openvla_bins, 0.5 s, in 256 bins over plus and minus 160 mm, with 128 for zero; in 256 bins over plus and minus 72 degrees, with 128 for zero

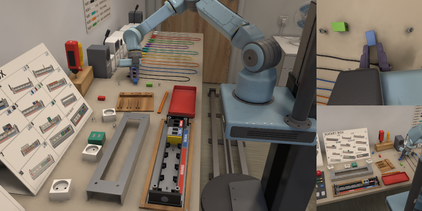R -102 -131 1301, 7 100 1, -99 7 -13, 16. Base. Camera 1405, 1 -87 -50

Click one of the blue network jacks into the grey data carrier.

137 117 83 148 158 144 0 128 128 128
